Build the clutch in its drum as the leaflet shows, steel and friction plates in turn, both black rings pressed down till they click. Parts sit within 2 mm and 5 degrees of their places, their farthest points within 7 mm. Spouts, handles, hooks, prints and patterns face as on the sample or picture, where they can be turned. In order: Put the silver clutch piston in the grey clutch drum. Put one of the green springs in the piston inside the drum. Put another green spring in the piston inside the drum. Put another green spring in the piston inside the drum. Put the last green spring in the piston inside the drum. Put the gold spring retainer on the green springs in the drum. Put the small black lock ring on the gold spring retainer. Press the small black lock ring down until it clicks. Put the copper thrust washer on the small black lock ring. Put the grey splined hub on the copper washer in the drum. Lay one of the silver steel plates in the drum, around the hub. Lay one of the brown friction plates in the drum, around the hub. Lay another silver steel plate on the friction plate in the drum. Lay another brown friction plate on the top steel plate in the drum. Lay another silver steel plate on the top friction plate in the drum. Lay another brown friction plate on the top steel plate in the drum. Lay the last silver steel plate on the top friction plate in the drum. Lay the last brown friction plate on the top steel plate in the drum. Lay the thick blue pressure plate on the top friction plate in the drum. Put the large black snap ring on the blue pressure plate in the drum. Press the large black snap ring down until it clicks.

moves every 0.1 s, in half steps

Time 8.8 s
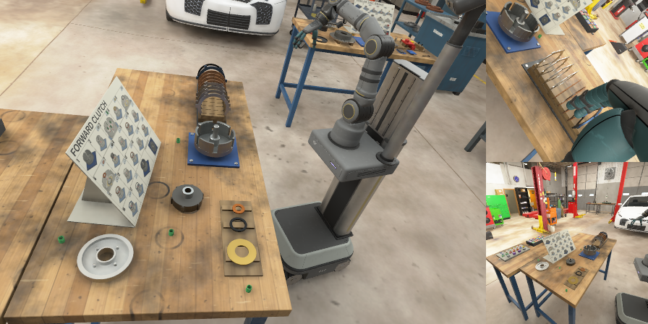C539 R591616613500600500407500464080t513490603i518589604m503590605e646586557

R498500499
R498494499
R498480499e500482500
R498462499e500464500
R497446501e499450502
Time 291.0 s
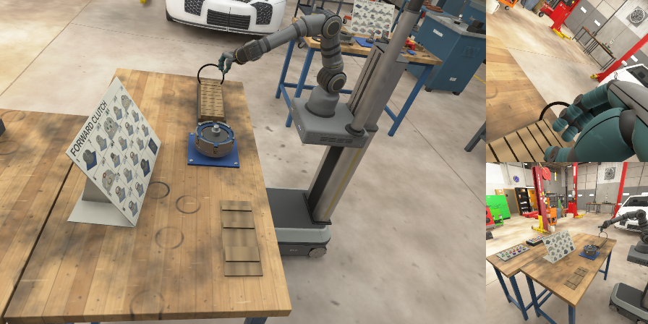C539 R501644581479596519455473585014t512526604i520553605m505553605e596579574

R466490631486526489500
R468492632486526489500
R469492630484528488500
R469492630484528488500
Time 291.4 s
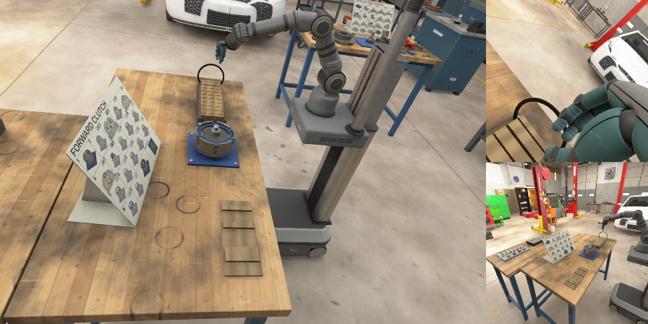C539 R496643604488599512468485594014t512526604i520553605m505553605e590581580

R467492629484528488500
R467496629486526489500
R468510625486526489500
R471530615487524490500
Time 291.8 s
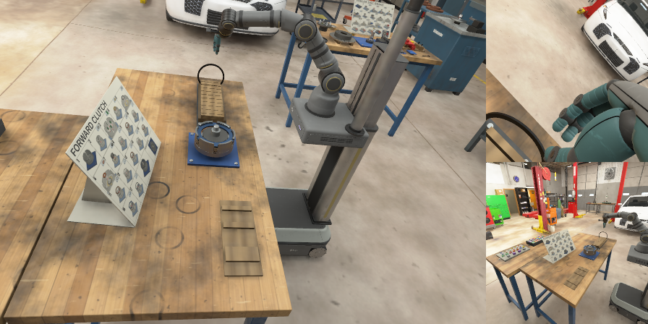C539 R491643626497600503484496599014t512526604i520553605m505553605e578589587

R480560581491516492500e449560546
R490582545495508497500
R495576516
R498556503
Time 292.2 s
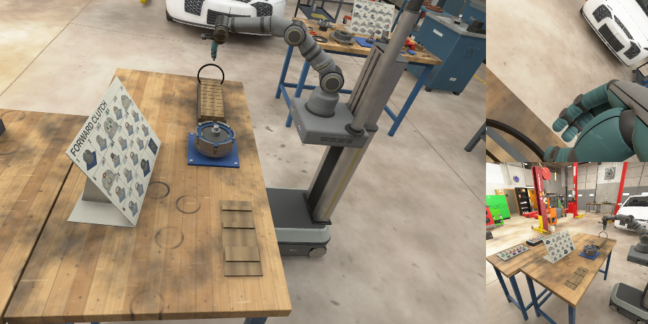C539 R489656635500600500489500599014t512526604i520553605m505553605e571598593

R500530500
hold
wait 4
R500498500
hold
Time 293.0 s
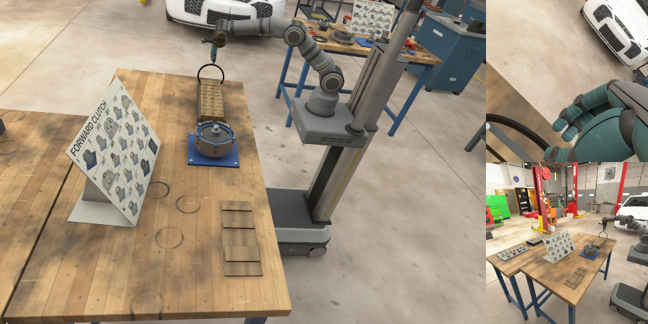C539 R489659635499600500489500599014t512526604i520553605m505553605e571598593

hold
R497508498i500501500
R495518497t501504499i500499499m500498499
R495526497t500501500i500499500m500498500
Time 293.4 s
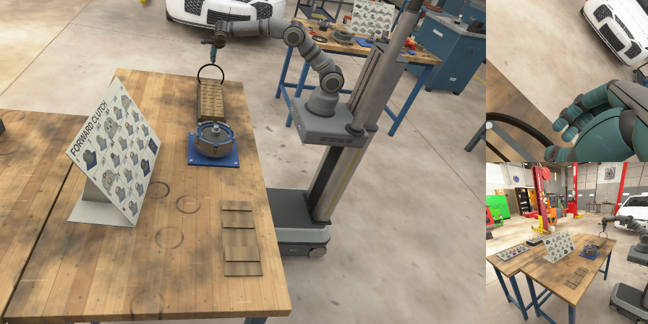C539 R489661634499600500489500599012t513527604i520553604m505552605e570599593

R497526501500502500500t501502500m500499500
R499518502t501507498i500497500m500497499
Rt502514495i499494498m500494497
Rt500498500i500501500m500501500
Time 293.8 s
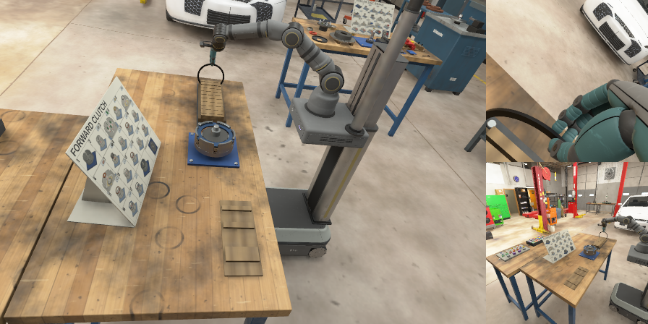C539 R488664634499600500490500599001t514535602i519549604m505549603e569601593

Rt500500501i500499500m500499500
Rt500504499i500498499m500497499
Rt501510496i499495498m500495498
Rt499504500i498496499m499496500
Rt499503501i498496500m499496500
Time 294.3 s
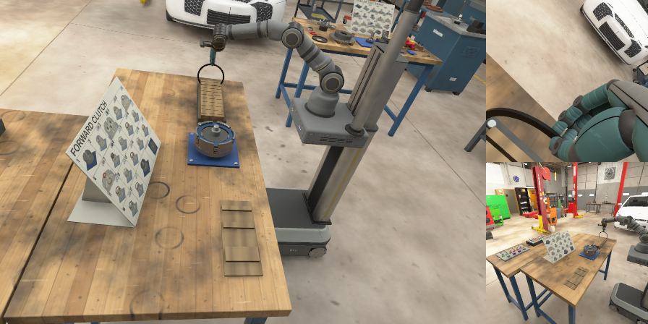C539 R488664634499600500490500599001t513535602i519548603m505548604e569601593

hold
Ri499496500m499496500
Ri499495499m499496500
Ri500494498m499495500
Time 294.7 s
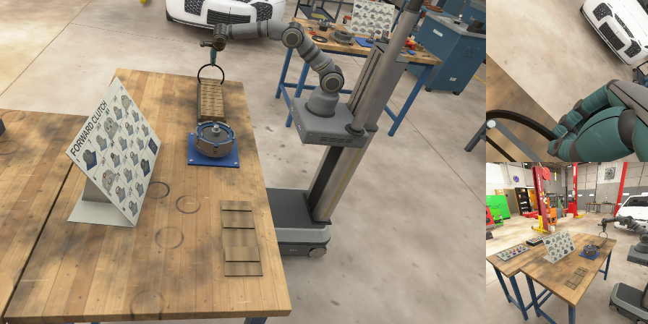C539 R488663634499600500490500599000t512533604i517546604m503546605e569601593

R500502500i500492497m500494498
hold
hold
hold
R499490502
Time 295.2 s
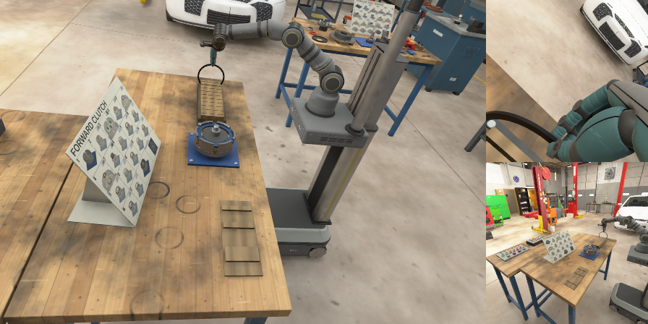C539 R488663634499600500490500599000t512531605i517543604m503544605e569601593

R501474503
R501450503
R501428498
R501412482
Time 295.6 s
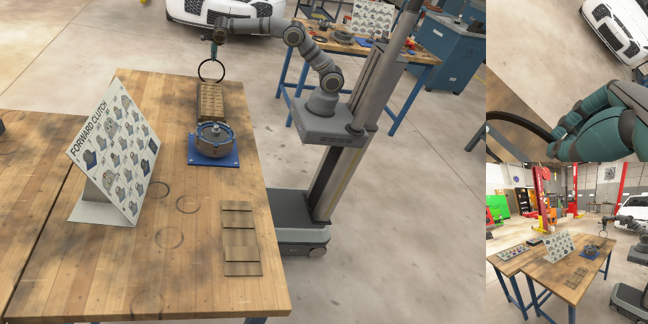C539 R488654634499600500490500599000t512531605i517543604m503544605e570599593

R504404463500498500500
R507408434500490500500
R511422411502484501500
R512446391503476502500
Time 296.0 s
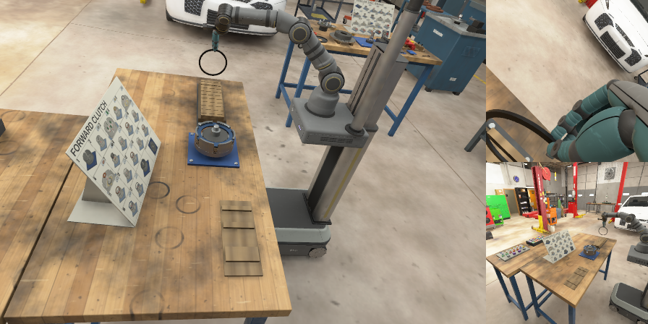C539 R489639622499600501484499599000t512531605i517543604m503543605e574594589

R512468379505470503500
R511484372505466503500
R510488369505464503500
R510490369505464503500
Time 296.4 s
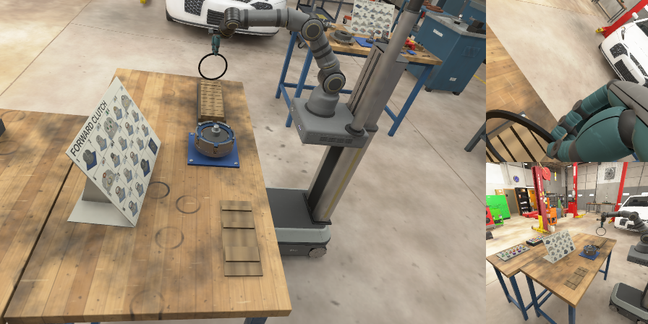C539 R491636599496600504463495593000t512531605i517543604m503543605e582586582

R511490372505464503500
R511490372505464503500
R511488372504464505500
R509488371504464505500
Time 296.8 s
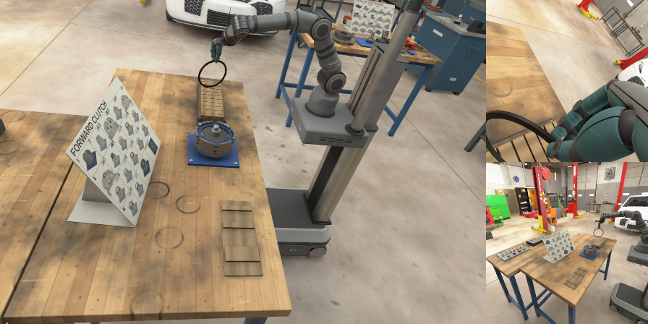C539 R493634576493600506444491582000t512531605i517543604m503543605e588583576

R509490371502464504500
R511490372503464502500
R510490373505464503500e500506477
R510490373505464503500
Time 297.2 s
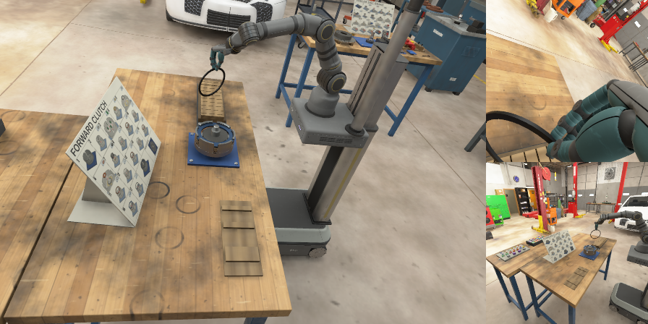C539 R494632553489599507427487567000t512531605i517543604m503543605e589583571

R510490373504464505500
R511490372504464505500
R511490372504464505500
R510490373505464503500
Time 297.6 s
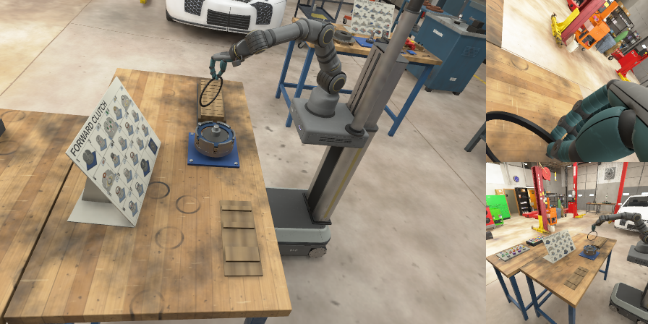C539 R496631529485599507415484549000t512531605i517543604m503543605e588586565

R510492378504466505500
R508512393507470509500
R505532417509476517500
R503544453509486517500
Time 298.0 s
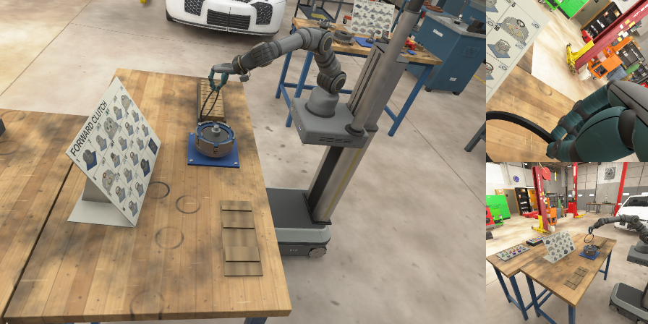C539 R496634511478597509409476532000t512531605i517543604m503543605e587591557

R500540481505494515500
R500524500502498508500
R500510504
hold
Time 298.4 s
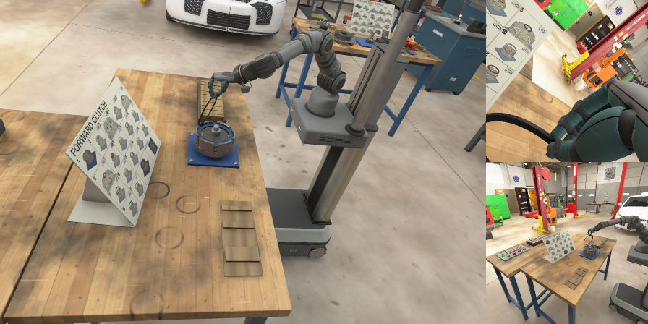C539 R496638510473596511409471530000t512531605i517543604m503543605e588591556

hold
hold
hold
hold
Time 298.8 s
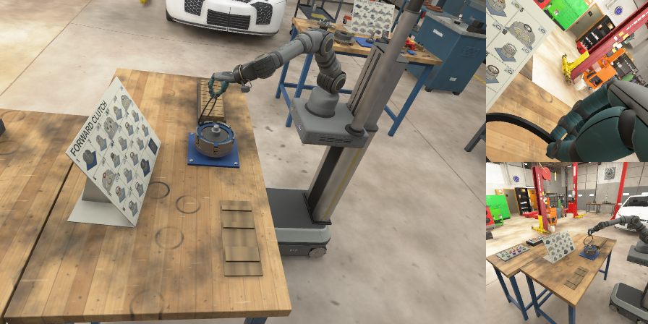C539 R496638510473596511409471530000t512531605i517543604m503543605e588591556

R499498506
hold
hold
R499498502
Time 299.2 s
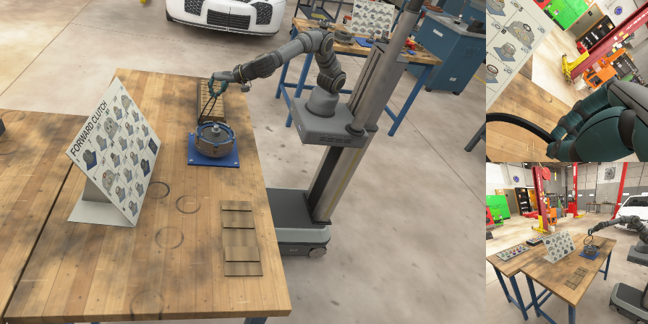C539 R496638510473596510409471531000t512531605i517543604m503543605e588591556

R499498502502500501500
hold
R499500502500502500500
R500508500500506500500
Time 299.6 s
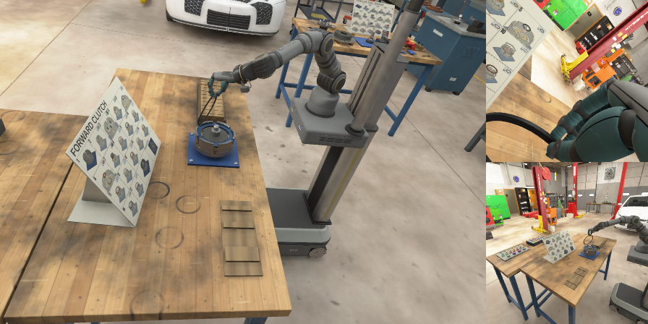C539 R496638510473596511410471531000t512531605i517543604m503543605e588591556

R498514499500510500500
R497518498502512501500
R497518498502510501500
R498516499
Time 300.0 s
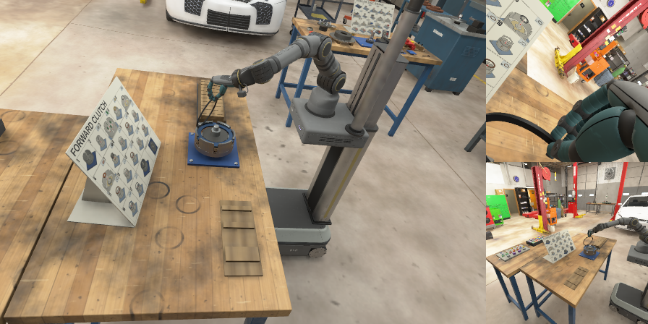C539 R496642509473595514412470536000t512531605i517543604m503543605e586594553

R502516501501502503500
R504516500501500505500
R514516497505500512500
R524516491508500521500
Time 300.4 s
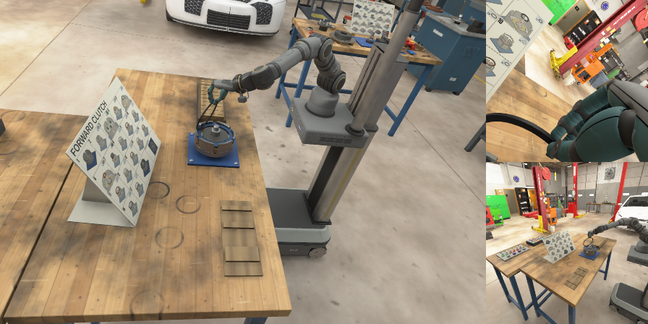C539 R497645509469594516414465536000t512531605i517543604m503543605e587595552

R536516486511500528500
R544520484515500534500
R544524484517500538500
R544528484519500539500
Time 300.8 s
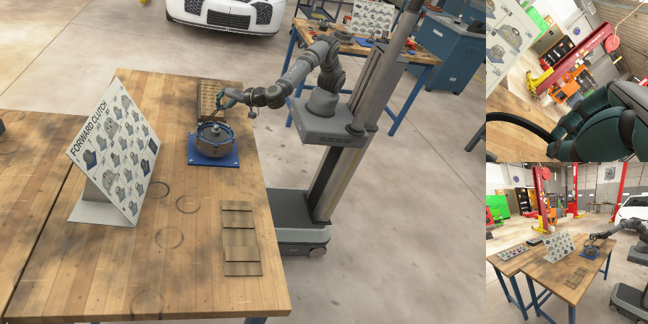C539 R504648506450583524423445532000t512531605i517543604m503543605e593594547

R540532484518500541500
R540534484516500540500
R537538485516500540500
R535542488516502540500
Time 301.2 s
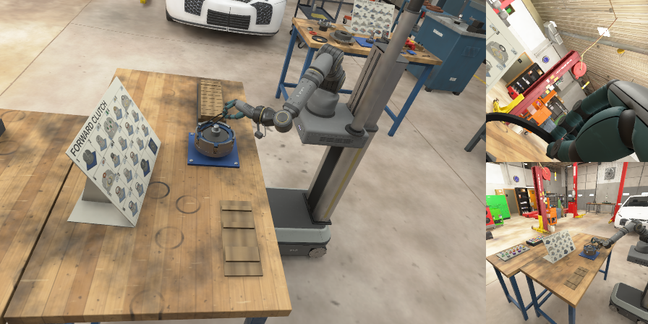C539 R510654503431566532439425525000t512531605i517543604m503543605e597599540

R532542489517502538500
R529540490516500535500
R524540491512500526500e501554470
R520542493
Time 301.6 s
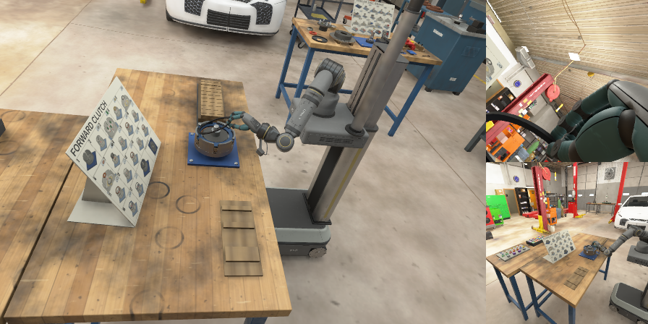C539 R515661501420548537456412517000t512531605i517543604m503543605e599610532

R515544495501500505500
R514544497
R511542497
R508538498
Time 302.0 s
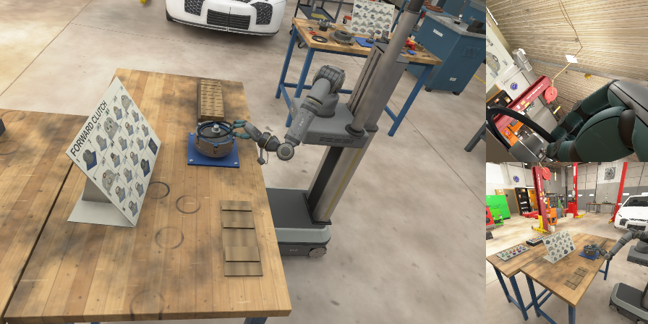C539 R518668500420546537457411517000t512530605i517543604m503543605e598616529

R505534499
R504530500
R502522501
hold
